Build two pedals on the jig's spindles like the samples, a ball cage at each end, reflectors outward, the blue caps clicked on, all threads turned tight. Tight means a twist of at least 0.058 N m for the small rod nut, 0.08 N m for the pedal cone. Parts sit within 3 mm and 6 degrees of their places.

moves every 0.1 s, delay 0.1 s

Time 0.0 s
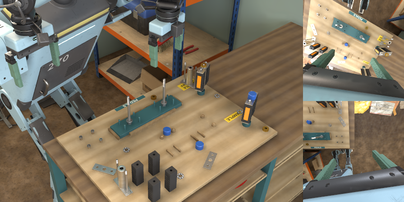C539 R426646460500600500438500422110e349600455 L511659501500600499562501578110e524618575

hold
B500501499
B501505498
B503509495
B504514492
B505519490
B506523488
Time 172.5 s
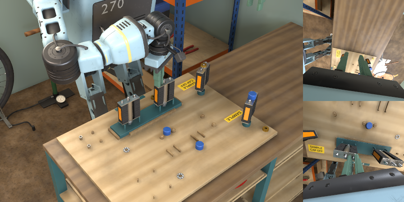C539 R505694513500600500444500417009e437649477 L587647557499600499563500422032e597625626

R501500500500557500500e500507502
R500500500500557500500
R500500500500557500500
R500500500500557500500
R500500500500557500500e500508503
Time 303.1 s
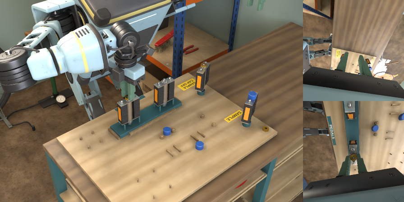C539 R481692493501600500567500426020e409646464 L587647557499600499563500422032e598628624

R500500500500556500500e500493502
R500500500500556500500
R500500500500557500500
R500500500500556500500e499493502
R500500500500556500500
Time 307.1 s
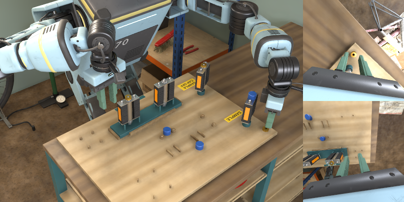C539 R468676465501600500431501428028e394642469 L597716488500600500464500407032e580660563

hold
hold
L500506499
L500512499
L499516499
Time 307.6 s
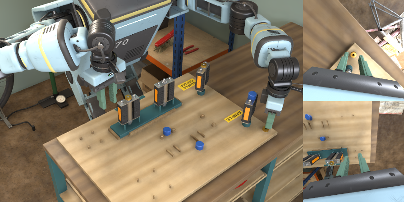C539 R468676465501600500431501428028e394642469 L597717488500600500464500407032e580659563

L500514500
L500511500
L500507500
hold
L500501500
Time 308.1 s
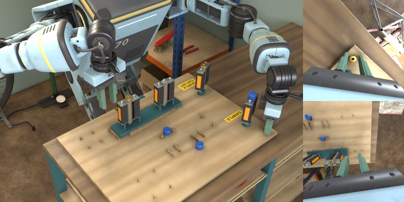C539 R469676465501600500431501428028e394642469 L597723488500600500464500407032e580663562

hold
L500500500500500500468
hold
hold
hold
hold
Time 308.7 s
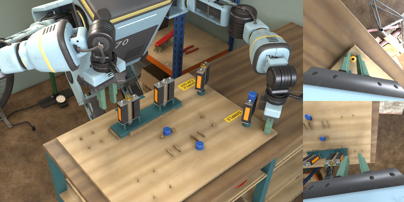C539 R469676465501600500431501428028e394642469 L597723488500600500464500407020e580663562

hold
L500491500
L500479501500499500500
L497461501499496500500
L494448502500493500500e502472505
L492438503500490500500e500466503
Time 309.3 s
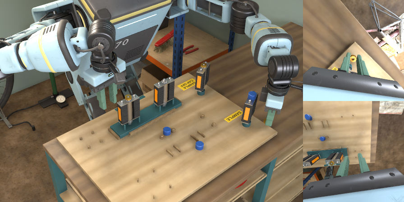C539 R469676465501600500431501428028e394642469 L596711488500600499468499405020e581659564

L488438504501486501500e496465503
L480447507501477501500
L472457509500467500500
L468477512501461500500e506482513
L467489512500459500500e506484511
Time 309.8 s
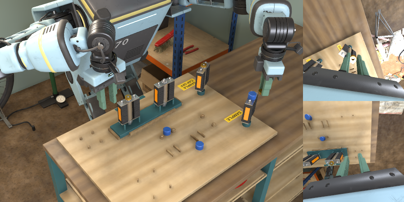C539 R468676465501600500431501428028e394642469 L586684491500600499509499400020e581643567

L465497511500459500500
L464498511500458500500
L464497512501457501500
L464498513501456501500e500490505
L463498512500455500500e498487504
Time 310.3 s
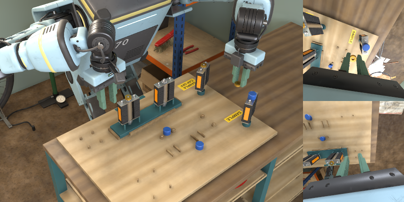C539 R468676465501600500431501428028e394642469 L567682498500600500576500435020e584637572

L462498512500454500500e496485503
L461498513500454501500e495486502
L461498513500453500500e493486500
L461498513500453500500e491485499
L461497513500453501500e489483498
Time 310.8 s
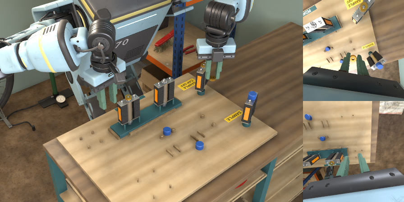C539 R469676465501600500431501428028e394642468 L546681505500600500599500514020e581629573

L461498513500452501500e487481498
L460498513500452500500e483479497
L458499514500451500500e480478496
L459500514500450500500e478478496
L462504512500453501500e481485494
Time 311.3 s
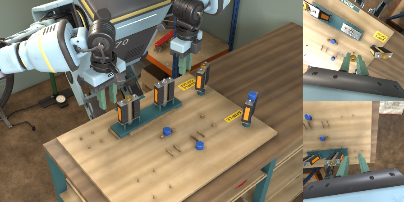C539 R468676465501600500431501428028e394642468 L524680512500600499551500586020e573619572

L468512511500461501500e484492493
L478515507500472500500
L489513503500486500500
L496509501
L500505501500499500500
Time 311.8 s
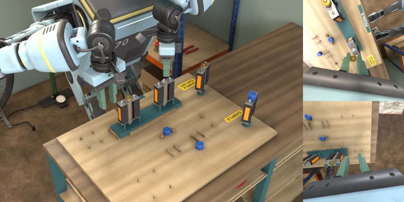C539 R468676465501600500431501428028e394642468 L512686516500600500502500600020e565614569

hold
hold
L499500499
L494502499499500501500
L490505499
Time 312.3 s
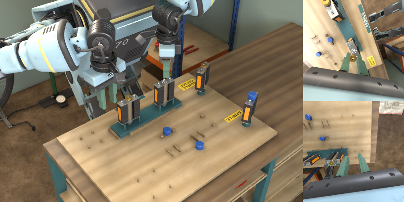C539 R469676465501600500431501428028e394642469 L512687516500600499502501600020e565614568

L492507500
L497507500
L500507500
L500506500
L500506500
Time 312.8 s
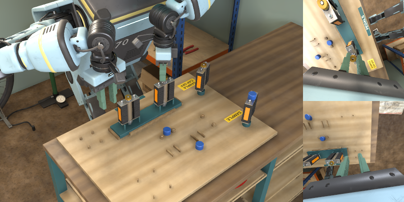C539 R469676465501600500431501428028e394642469 L509690515499600499502501600020e564615567

L500505500
hold
hold
L500501500500517500500
L500501501500536500500e508511497
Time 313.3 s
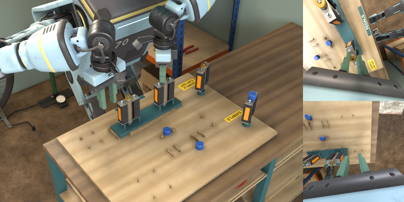C539 R468676465501600500431501428028e394642469 L509691516499600499504501600020e564616566

L501501502500549501500
L501501502500554501500e511517497
L502501501500556500500
L502501501500557500500e509517497
L503501500500557500500
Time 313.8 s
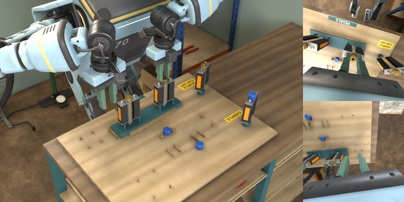C539 R468676465501600500431501428028e394642469 L510692517499600500583501556020e569623564

L503501499499557500500e507516497
L503501499499557500500
L503501498500557500500e505514497
L502501498500558500500
L502501497499556500500
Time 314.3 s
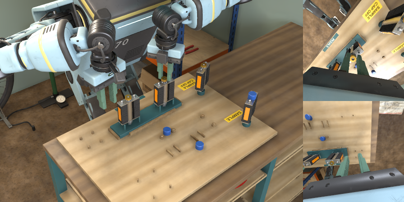C539 R469676465501600500431501428028e394642469 L511692517499600500590501456020e573632563

L502501496499557500500e503513497
L501501496500557500500e501512496
L501501496500557500500e500511496
L500501496499558500500e500512496
L499501496499557500500e500512496
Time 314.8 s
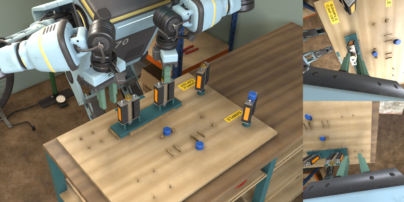C539 R469676465501600500431501428028e394642469 L512692516500600500508500400020e574639561

L499501496500557500500e499510496
L498501496500557500500e498508496
L498501497499557500500e500510497
L497501497499557501500
L497500498500557500500e499508497
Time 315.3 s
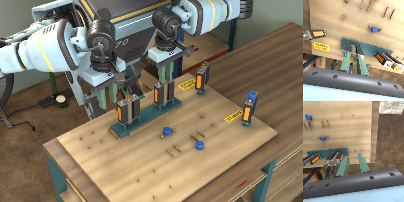C539 R468676465501600500431501428028e394642469 L511692514501600500417500444020e573644559

L497500498499556500500
L497500499499557500500
L497499499500557500500e498507497
L497499500500555500500
L498499500499547501500
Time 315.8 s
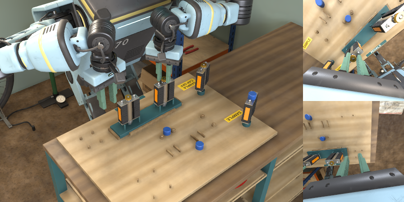C539 R469676465501600500431501428028e394642469 L510692514500600499410501543020e573648557

L498499500499535501500e500501500
L499499500500519500500
L500499499500507500500
hold
hold
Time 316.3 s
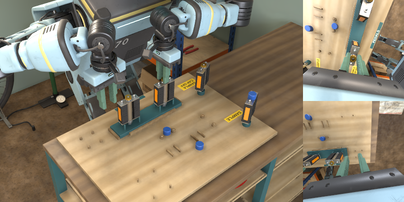C539 R468676465501600500431501428028e394642469 L509692515499600499436500577020e573650557

L500499499500500500510
L500499499500500500508
hold
hold
L500499500500496500500
L502499502500482500500
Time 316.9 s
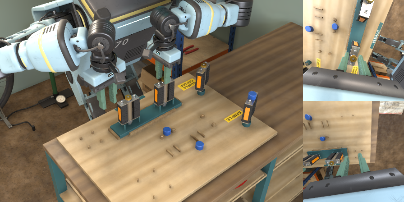C539 R468676465501600500431501428028e394642469 L509692514499600499436500577028e573650557

L504499504501465500500
L504499503501453500500
L502499501500446500500e502492503
L500500500500442500500
L499500500500442500500e500491501
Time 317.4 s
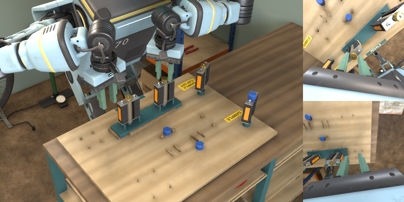C539 R469676465501600500431501428028e394642469 L511691515500600499402500522028e574648558

L500500500500442500500
L500500500500443501500e500489503
L500501500500442501500
L500500500501442500500
L500500500501443500500e498488502
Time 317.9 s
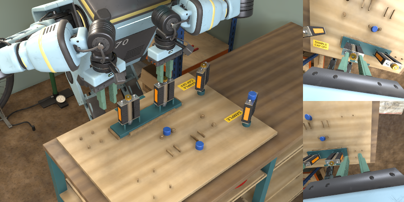C539 R469676465501600500431501428028e394642469 L511691515499600499434499425028e574643560

L500500500500442500500
L500500500500442500500
L500500500500442500500e498488503
L500500500500442500500
L500500501500442500500e499488504
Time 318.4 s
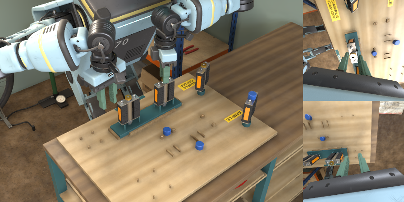C539 R469676465501600500431501428028e394642469 L511691515500600499533499406028e573637561

L500500500500442501500e497485504
L500500500500442501500
L500500500501442500500
L500500500501443500500e495486503
L499500500500442500500
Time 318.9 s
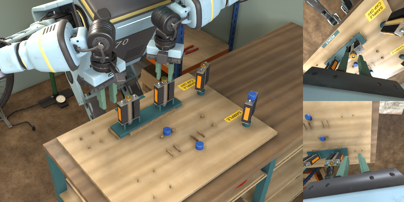C539 R469676465501600500431501428028e394642469 L511691516500600499599500484028e571630563

L500500500500442500500e494483505
L500500500500442500500
L500499500500443500500e493483505
L500500500500442500500
L500500500500444500500e491482506
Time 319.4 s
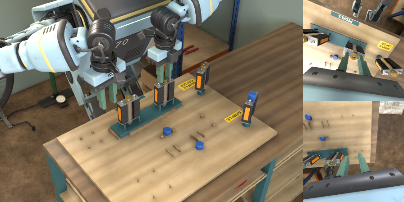C539 R469676465501600500431501428028e394642469 L510691515500600500562500579028e568621565

L500500500500453500500
L500500500500464500472
L500500500500480501500
hold
L500500499500499500500
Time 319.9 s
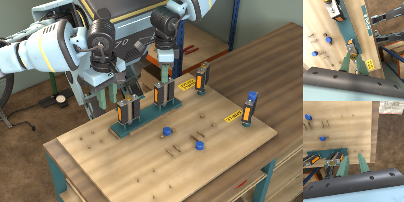C539 R468676465501600500431501428028e394642469 L510691516499600500492500600020e564615567

L500500499500503500500
L500500499499518500500e503503500
L500500499499535500500
L500500499500549500500
L500500499500555500500e510517495
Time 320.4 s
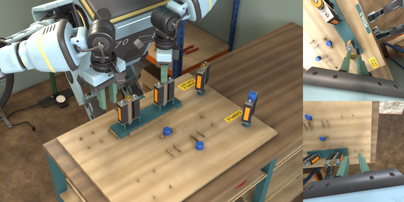C539 R468676465501600500431501428028e394642469 L510691516500600500516500599019e565617566

L500500499499558500500
L500500499499558500500e508516496
L500500499500558500500
L500500499500558500500e506516496
L500500499500558501500
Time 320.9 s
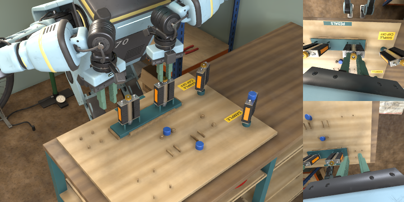C539 R469676465501600500431501428028e394642469 L511691516500600500593500536019e570626564

L500500498499558501500e505514497
L500500498499559500500
L500500499499558500500
L500499499499558500500e503513497
L499499499500558500500
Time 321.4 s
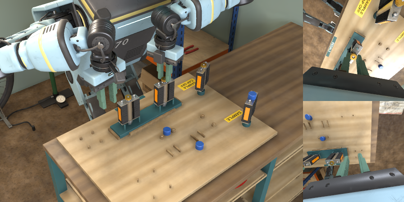C539 R468676465501600500431501428028e394642469 L511691516500600500577500436019e572634562

L499499499500558500500e501512496
L499499499499557501500
L499499499499558501500e503510499
L499499499499557500500
L499499499499558500500
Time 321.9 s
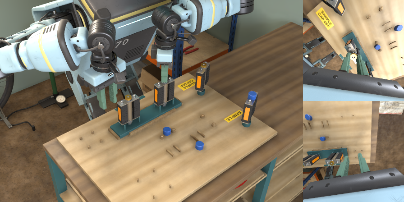C539 R469676465501600500431501428028e394642469 L511691516499600500481500402019e574640560

L499499499499558500500e501510498
L499499499499558500500
L499499499500558500500e500507498
L500499499500558500500
L500499499499558501500
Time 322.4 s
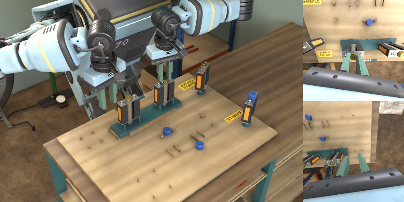C539 R469676465501600500431501428028e394642469 L511692516500600500405500469019e573646559

L500499499499558501500e502508500
L500499499499556500500
L500499499500547500500
L500499499500535500500
L500499499499520500500
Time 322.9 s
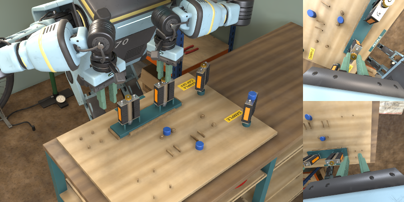C539 R469676465501600500431501428028e394642469 L510692516500600500423500563019e573650558

hold
hold
hold
L500499499500499500510
L500499499500499500509
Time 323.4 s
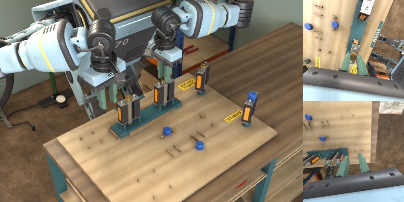C539 R469676465501600500431501428028e394642469 L510692516500600500435500576019e573651558

hold
hold
L500500500500491500500
L500500500500474500500e501492502
L500500500500458500500
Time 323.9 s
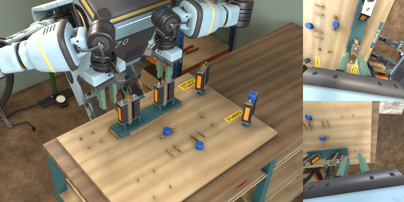C539 R469676465501600500431501428028e394642469 L510691515500600500431500573028e573651558

L500499501500448500500
L500499501500444500500
L501500500500442500500e501490502
L500501500500442500500
L500500500500442501500
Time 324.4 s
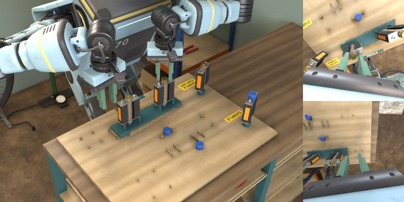C539 R469676465501600500431501428028e394642469 L511691516500600499401500489028e574646559

L500500500500442501500e499490502
L500500500501442500500
L500500500501442500500
L500500500500442500500e499488503
L500500500500443500500
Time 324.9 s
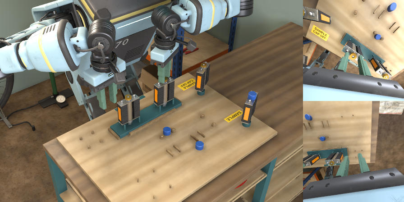C539 R469676465501600500431501428028e394642469 L510691516500600500462500407028e573642560

L500500500500442500500
L500500500500442500500e497488502
L500500500501443500500
L499500500500442501500e498486504
L500500500500442500500
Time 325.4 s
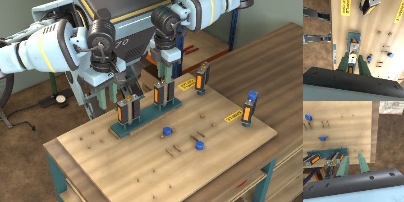C539 R469676465501600500431501428028e394642469 L511691515500600500563500422028e572635561

L500499500500443500500e497486504
L500500500500442501500
L500500500500442501500e495483505
L500500500501443500500
L500500500501442500500
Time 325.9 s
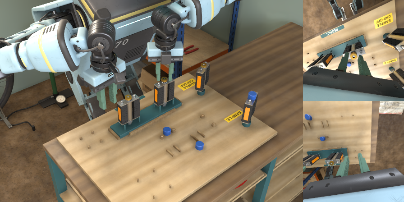C539 R469676465501600500431501428028e394642469 L511691515499600499599501517028e571628563

L500500500500442500500e493483505
L500500500500442500500
L500500501500442500500
L500500500500447500500e491484505
L500500500500459500500
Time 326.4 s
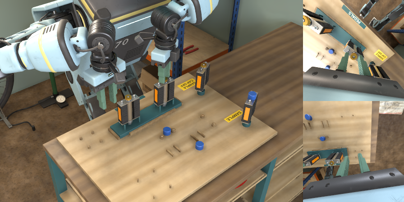C539 R468676465501600500431501428028e394642469 L510691516500600500532501595028e567619565

L500500500500473500471
L500500500500488500500
hold
hold
L500500499500510500500
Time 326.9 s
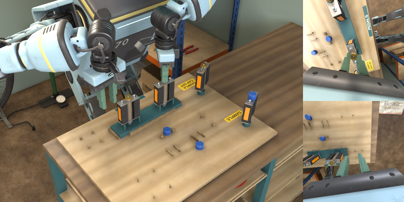C539 R469676465501600500431501428028e394642469 L510691516500600500490500599019e564615567

L500500499500527500500
L500500499500542500500e508512497
L500500499500552500500
L500500499500556500500e509516496
L500500499500559501500
